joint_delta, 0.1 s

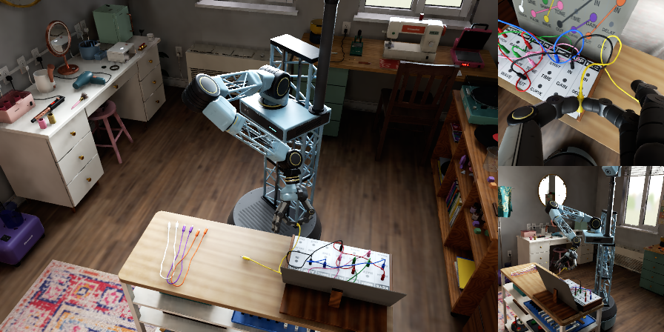R joints -10 70 56 135 30 -56 21, 348 532 159, 30 57 -76, 89 -46 0, 3, tips 0 -15 158, 30 95 176, 0 11 160, -30 95 176. Torso joints 613. Base. Camera 1189 1318 1410, -46 -62 -63, -80 60 0

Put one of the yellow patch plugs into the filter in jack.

R512573476524320387553497t500516490m500473479r500500500
